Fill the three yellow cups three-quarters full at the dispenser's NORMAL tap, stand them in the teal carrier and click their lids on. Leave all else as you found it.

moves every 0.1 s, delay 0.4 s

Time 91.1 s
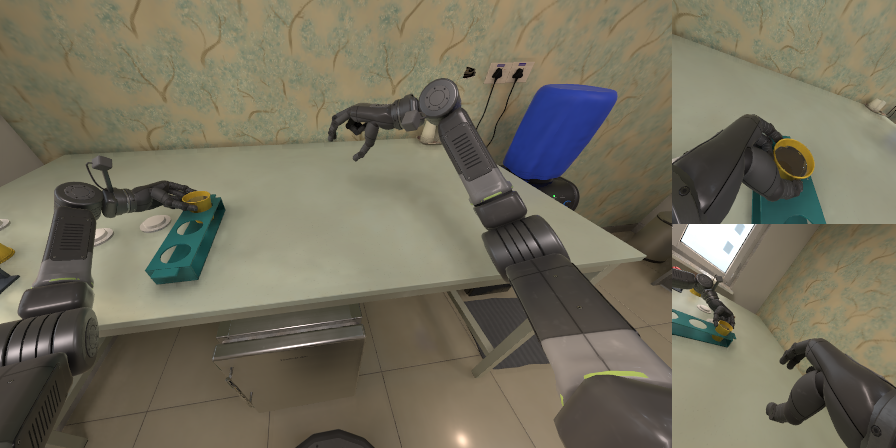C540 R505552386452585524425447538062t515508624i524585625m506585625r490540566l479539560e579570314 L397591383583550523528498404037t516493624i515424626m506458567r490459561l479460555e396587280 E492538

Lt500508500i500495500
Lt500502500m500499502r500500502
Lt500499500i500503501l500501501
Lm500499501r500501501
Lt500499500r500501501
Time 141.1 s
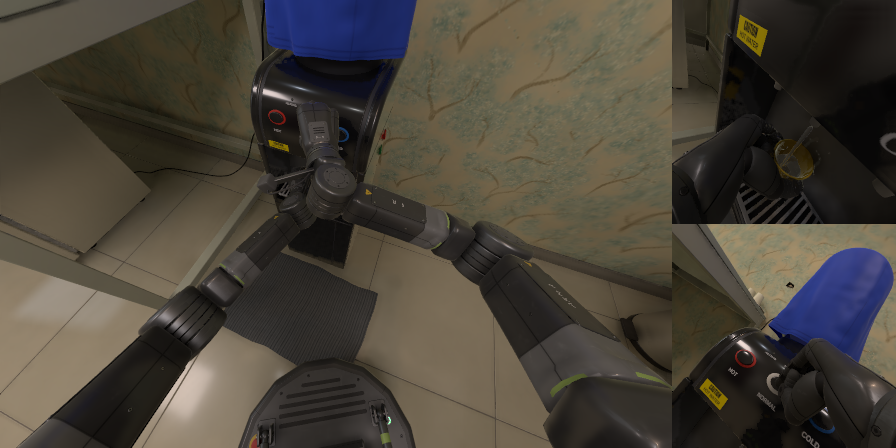C559 R487579360485558580489418557000t521544581i518546624m506543574r490541567l478539559e572589288 L490634375555549567577500436037t515493625i515425626m506458566r490459561l479460555e441606261 E492538

Ri497519504
hold
hold
Ri497519504
hold
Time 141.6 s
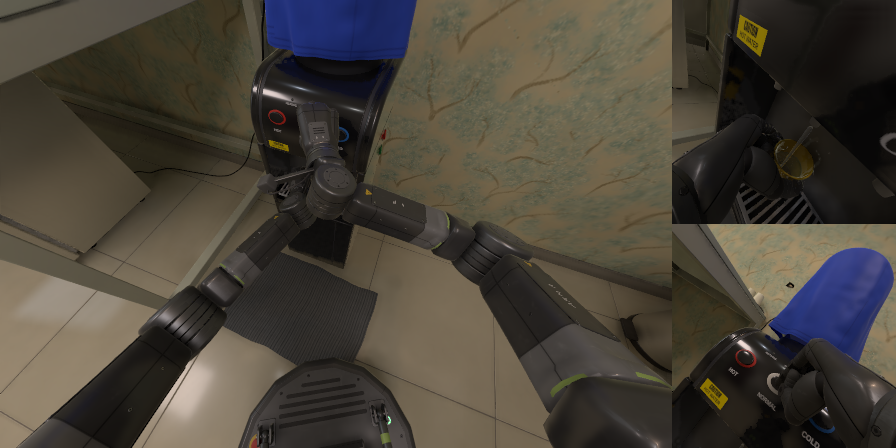C559 R487579360485558580489418557000t521544581i517546624m506543574r490541567l478539559e572589288 L490634375555549567577500436037t515493625i515425626m506458566r490459561l479460555e441606261 E492538

Ri496520504
hold
hold
Ri496521504
hold
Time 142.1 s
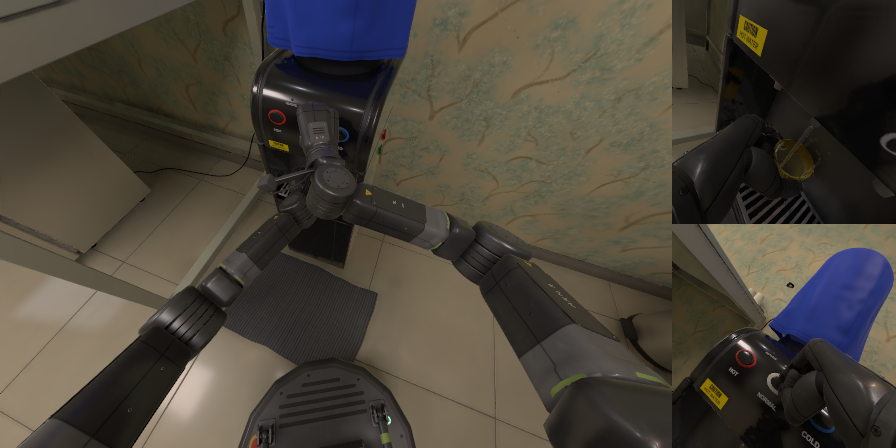C559 R486579360485558580489418557000t521544581i517546624m506543574r490541567l478539559e572589288 L490634375555549567577500436037t515493625i515425626m506458566r490459561l479460555e441606261 E492538

hold
hold
R503500504i496521504
R501498500
R499496494i496521504
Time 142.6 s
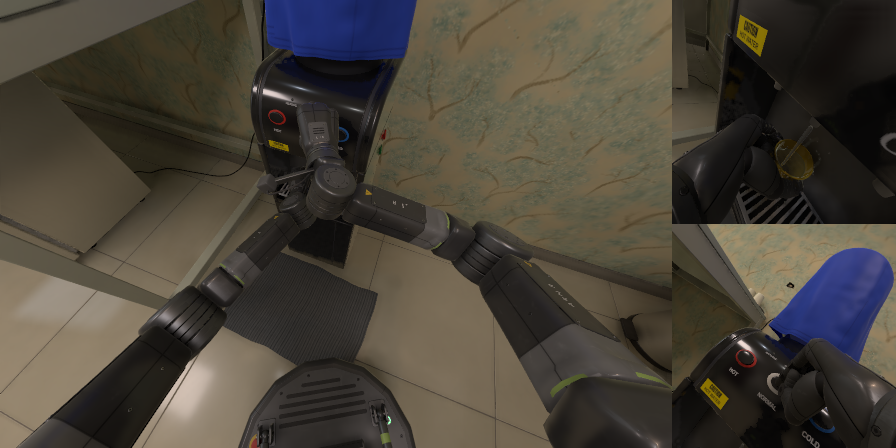C559 R486579360485558580489418557000t521544581i517547624m506543574r490541567l478539559e572589288 L490634375555549567577500436037t515493625i515425626m506458566r490459561l479460555e441606261 E492538

R498495490 L500498499
R497494488i499507501
R497495491i501491499
Ri502484497
Ri503484497
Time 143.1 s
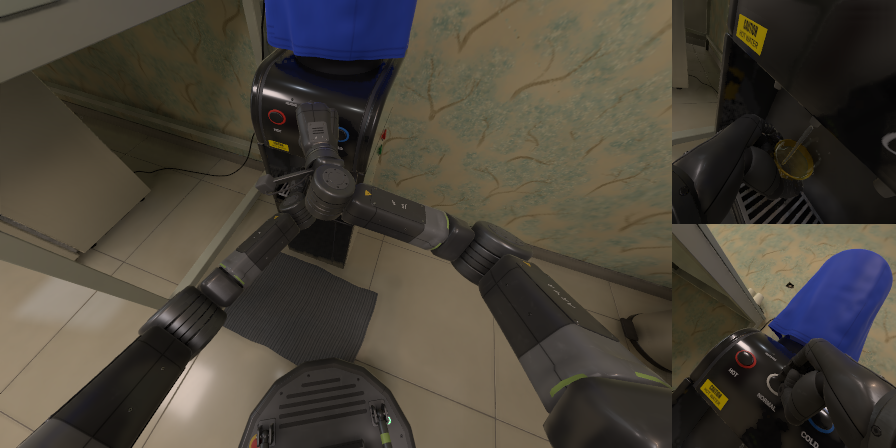C559 R486578358485558580490418557000t521544581i515563628m506544574r490541567l478539559e571589288 L490634375555550567577500436037t515493625i515425626m506458566r490459561l479460555e441606260 E492538

Ri502490497
hold
hold
hold
R499498498
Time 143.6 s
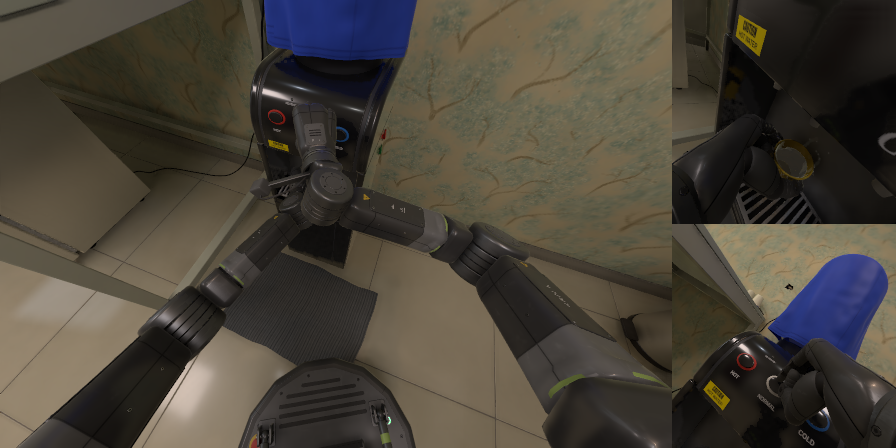C559 R485577355485558580490418557000t521544581i517551626m506543574r490541567l478539559e571589287 L490633375555550567577500436037t515493625i515425626m506458566r490459561l479460555e441606260 E492538

R498497495 L498498495
R497495491 L496498490
R496494487 L494499484
R494493484e496499501 L492499479
R494491480500499500500 L490499473
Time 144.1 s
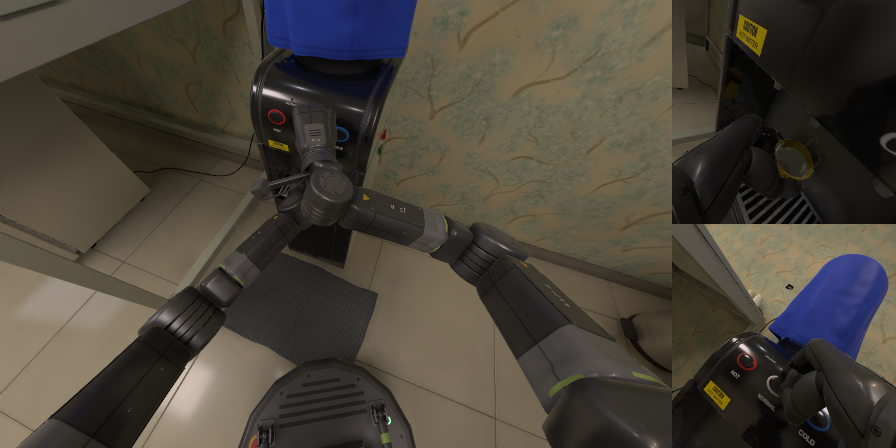C559 R485577355485558580490418557000t521544581i517548624m506543574r490541567l478539559e570589287 L490633375555550567577500436037t515493625i515425626m506458566r490459561l479460555e441606260 E492538

R495488478500498500500 L488498469e477511480
R500485479499497499500 L486498464e473512476
R506482481497495498500 L484496460e471511473
R512481485496493498500 L483493458499500500500
R515480488496492498500 L482487461
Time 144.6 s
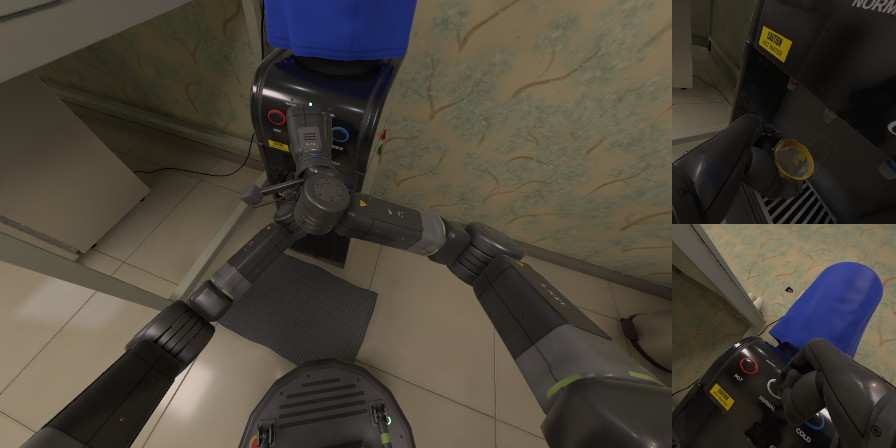C559 R483574348485558580489418557000t521544581i517548624m506543574r490541567l478539559e569590288 L486634365555550567577500436037t515493625i515425626m506458566r490459561l479460555e433612251 E492538

R517481490496492498500 L482481465
R517481491495492497500 L482475470e472497483
R516481491495492497500 L481467475500501500500e471492489
R516481491495492497500 L480461478e471489494
R516481491496492498500 L480455482e474487498
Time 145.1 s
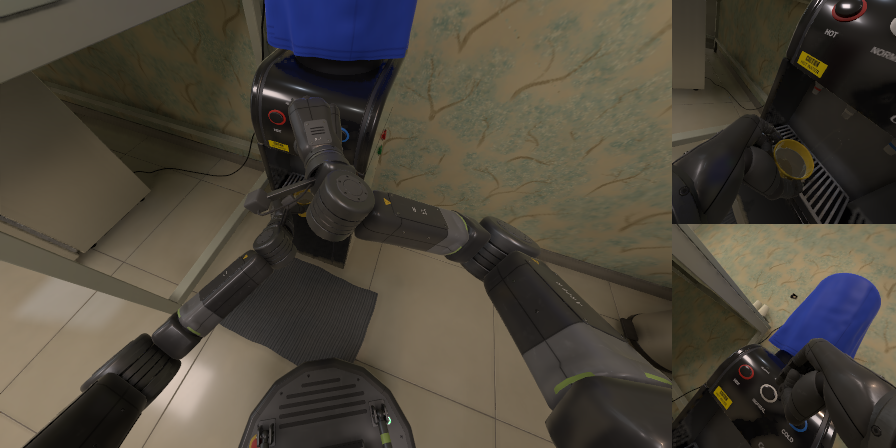C559 R487566340478562575481422559000t521544581i517548624m506543574r490541567l478539559e577585289 L478630346555550567577500437037t515493625i515425626m506458566r490459561l479460555e419616238 E492538

R517481491496492498500 L481451485501501500500e476484503
R517481491496492498500 L481448489e478482507
R517482490495492497500 L481447489500501500500e479480509
R517482491495492497500 L480446490e480479511
R516481491496492498500 L481447489500501500500e481477511
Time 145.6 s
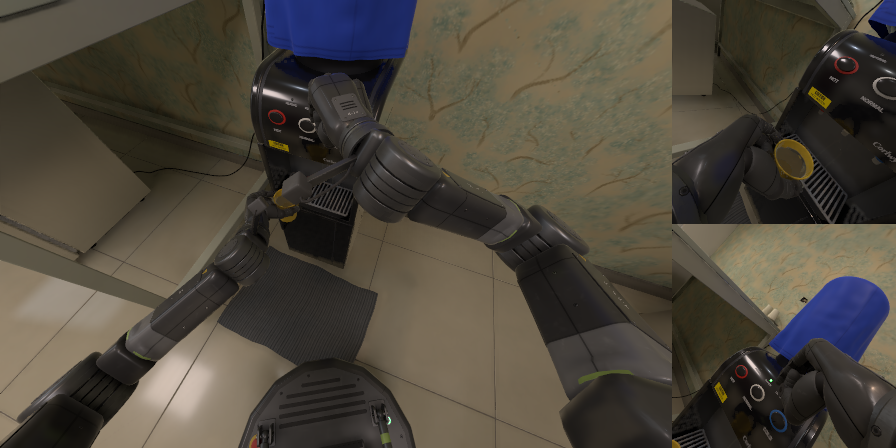C559 R495557336472569567469428562000t521544581i517548624m506543574r490541567l478539559e589576289 L469613335556550566577500436037t515493625i515425626m506458566r490459561l479460555e405611235 E492538

R516481491495492498500 L481447489e482476512
R516481491495492498500 L481447489e483475512
R517481491495491497500 L481447489500501500500e484474513
R517482491496491497500 L480447489e485473513
R516481491496492498500 L481447489e487472512
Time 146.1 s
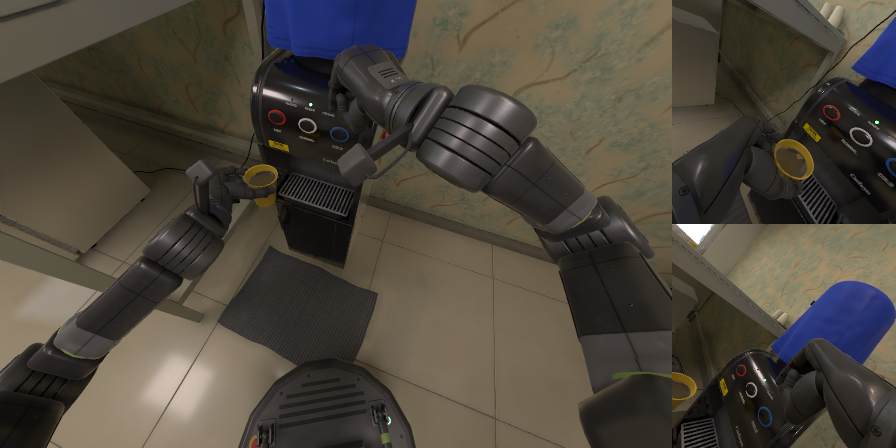C559 R503549331466575557458434562000t521544581i517548624m506543574r490541567l478539559e600566286 L459588329557550565576500435037t515493625i515425626m506458566r490459561l479460555e395600240 E492538

R516481491495492498500 L481447489e488471512
R515482490495492498500 L483452490500501500500e490473511
R514484491496493498500 L485458491e491476509
R511486493497494498500 L487464493
R510488495497495498500 L489469494
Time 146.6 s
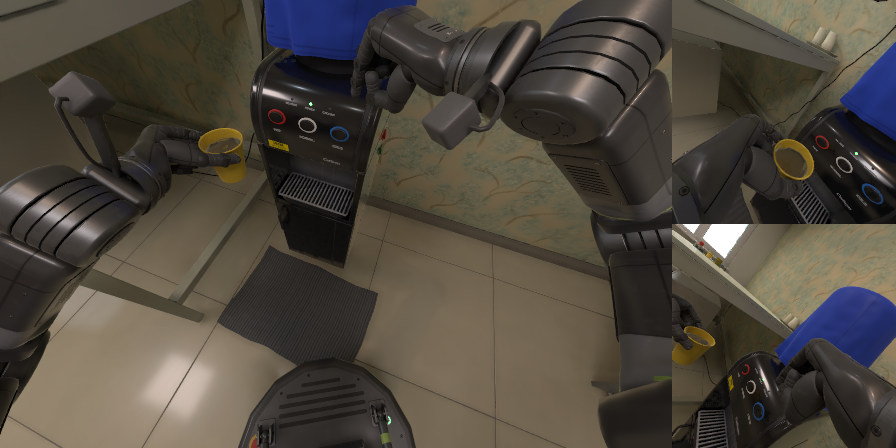C559 R511540327462580546446441560000t521544581i517548624m506543574r490541567l478539559e609558281 L450562324557550565575499434037t515493625i515425626m506458566r490459561l479460555e388586246 E492538

R507491495498496499500 L492477495
R506493496 L494483496
R503496497499499500500
L499496499
hold
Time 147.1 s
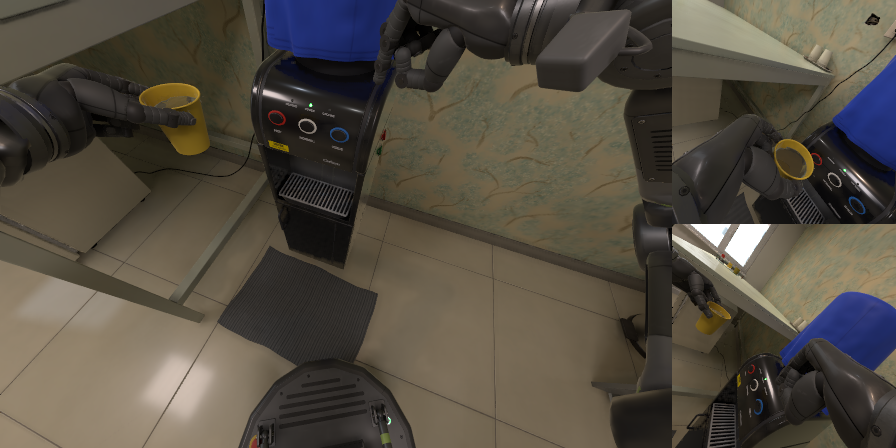C559 R516535324461584537438446557000t521544581i517548624m506543574r490541567l478539559e612554279 L443545321558550564575499433037t515493625i515425626m506458566r490459561l479460555e385578249 E492538

L500498499
hold
hold
R500495498501500500500 L500495498501501500500
R500489498e498493499 L500489498e505497499
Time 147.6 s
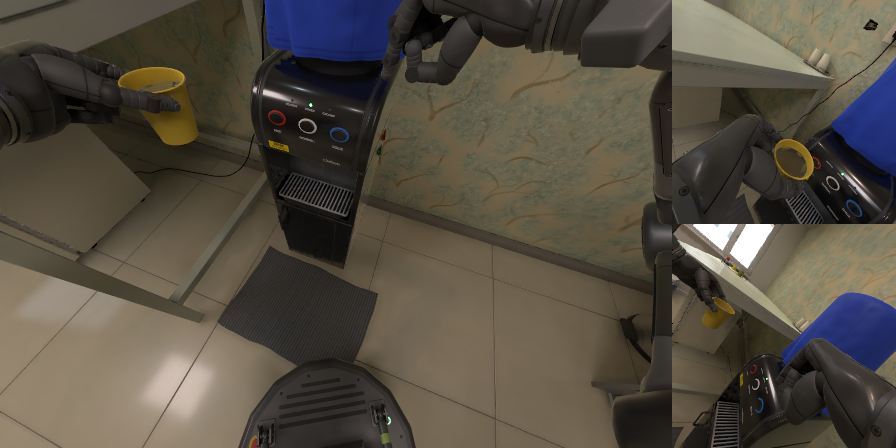C559 R518533323460585535437447557000t521544581i517548624m506543574r490541567l478539559e613553278 L442541320558550564575499433037t515493625i515425626m506458566r490459561l479460555e385575250 E492538

R500483497e497487496 L500482497501500500500e508492497
R500477497501500500500e497482493 L501477497e510486494
R501476497e496480493 L501476497e510483492
R500472498e495477493 L500472498e511480493
R500469499e494474494 L500468499501500500500e511476495
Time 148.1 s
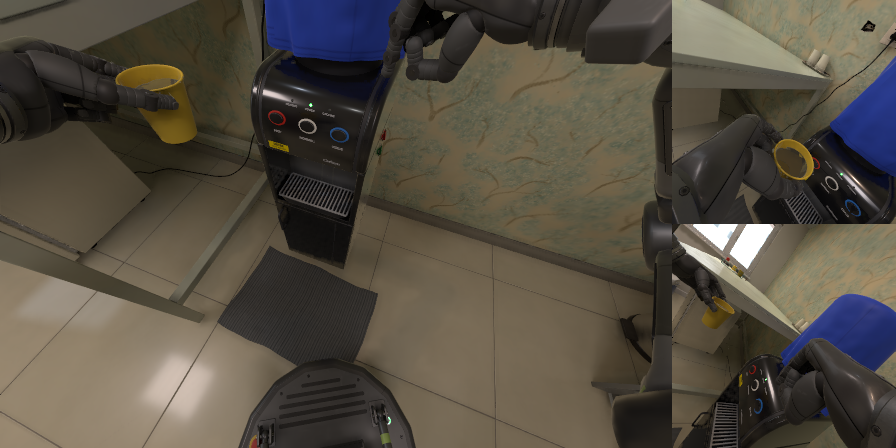C558 R518532324460585536437447556000t521544581i517548624m506543574r490541567l478539559e612552279 L442540321558550564574500433037t515493625i515425626m506458566r490459561l479460555e386575251 E492538

R500472499e495476494 L500471499e509478494
R500476499e496478493 L500475499e508479493
R500479499e498479492 L500479499e507480491
R500478499e498478492 L500478499e507479492
R500478499e498478492 L500478499e507479492
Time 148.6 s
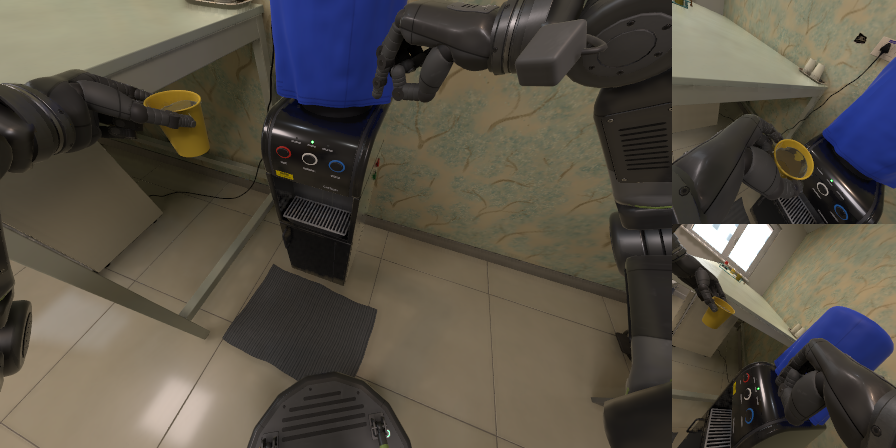C553 R516536333460584536437446556000t521544581i517548624m506543574r490541567l478539559e609557286 L440544330558549565574501433037t515493625i515425626m506458566r490459561l479460555e390582258 E492538

R500477500e497478493 L500476499e507478493
R500478499e497479493 L500478499e507479493
R500477500e497478494 L500477499e507478494
R500478499e497479494 L500478499e507479495
R500477500e497479494 L500477500e507479495
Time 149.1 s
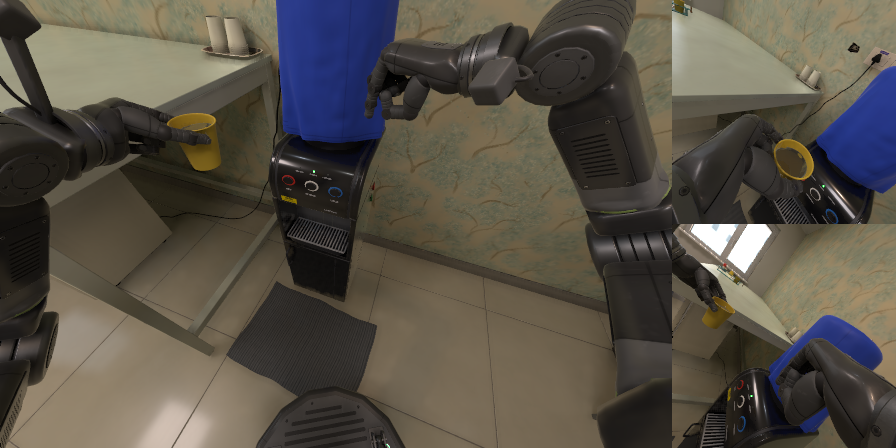C549 R515540342460584536437446556000t521544581i517548624m506543574r490541567l478539559e606562292 L439548339558549565575501433037t515493625i515425626m506458566r490459561l479460555e392587263 E492538

R500478499e497479494 L500478500e507479495
R500477499e497478495 L499477499e507479496
R500478499e497479495 L499477499e507479496
R500478500e497479496 L500478499499500500500e507479497
R500478500e497479496 L500478500e507479497
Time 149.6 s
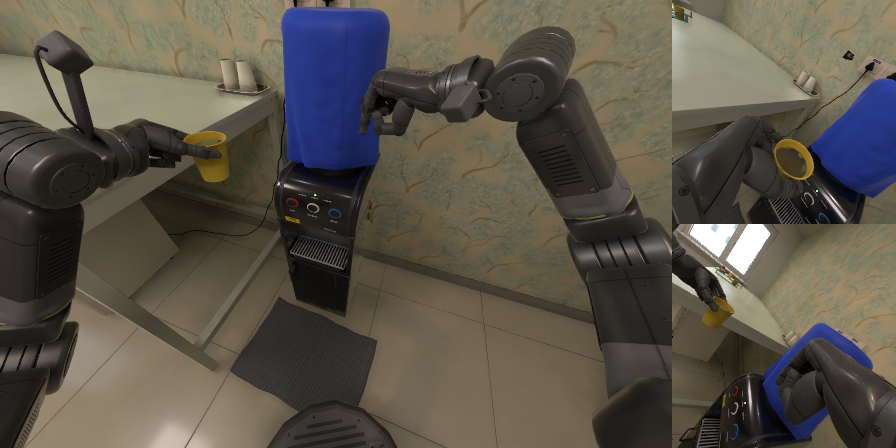C545 R513543350460584536437446556000t521544581i517548624m506543574r490541567l478539559e604565297 L438551347558549565575501433037t515493625i515425626m506458566r490459561l479460555e394591267 E492538

R500478500e497479496 L500478499e507479497
R500478499e497479497 L500477499e507480497
R500478499500500500500e496479497 L500478499e508481498
R500479499e496480497 L500479500e508482498
R500479500e496480498 L500479500e508482498
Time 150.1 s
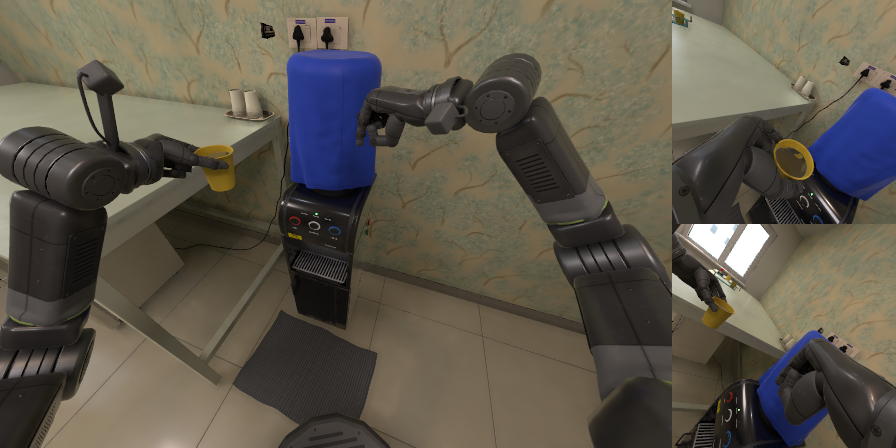C543 R513546357460584536437446556000t521544581i517548624m506543574r490541567l478539559e601567300 L436554354558550565575500433037t515493625i515425626m506458566r490459561l479460555e396593271 E492538

R500480500e496481498 L500479500e509482498
R500484500499500500500e497484497 L500484499e509486496
R500489499e498489498 L500489499e509491497
Re498496499 L500494499e509498500
R500498499
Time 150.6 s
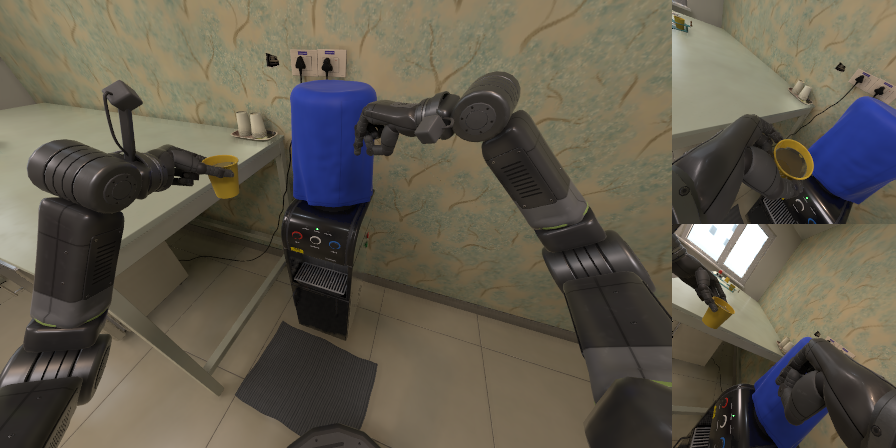C541 R512548362460584536437446556000t521544581i517548624m506543574r490541567l478539559e599570303 L436556358558550565575500433037t515493625i515425626m506458566r490459561l479460555e399597275 E492538

hold
hold
L500497498500500500500
hold
hold
